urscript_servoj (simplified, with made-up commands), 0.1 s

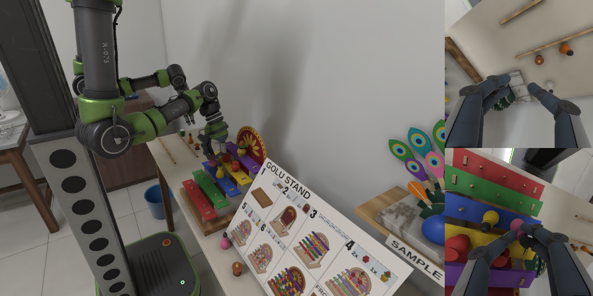R joints -22 -19 116 -31 -95 -96, 336 -153 189, -6 15 -99, -41 90 16, 2, tips 0 -10 145, 12 11 147, -12 8 146. L joints -9 -20 117 -26 -77 -105, 390 189 192, 10 -24 -96, 49 86 -16, 28, tips 0 23 145, 12 -22 147, -12 -22 147. Torso joints 817. Base. Camera 7 -824 666, 41 75 -51, 87 -48 -1
right: servoj([-0.3871, -0.3260, 2.0327, -0.5378, -1.6653, -1.6721])
right: rq_move(250)
right: set_thumb([0.000, -0.010, 0.145])
right: set_index([0.012, 0.011, 0.147])
right: set_middle([-0.012, 0.008, 0.146])
left: servoj([-0.1529, -0.3404, 2.0387, -0.4467, -1.3446, -1.8243])
left: rq_move(199)
left: set_thumb([0.000, 0.023, 0.145])
left: set_index([0.012, -0.022, 0.147])
left: set_middle([-0.012, -0.022, 0.147])
set_torso([0.817])
set_base([0.000, 0.000, 0.0000])

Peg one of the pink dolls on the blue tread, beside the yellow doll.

right: servoj([-0.3871, -0.3246, 2.0205, -0.5384, -1.6567, -1.6660])
right: rq_move(255)
right: set_thumb([0.000, -0.003, 0.142])
right: set_index([0.012, 0.002, 0.143])
right: set_middle([-0.012, 0.003, 0.144])
left: rq_move(198)
set_base([0.000, 0.000, 0.0002])
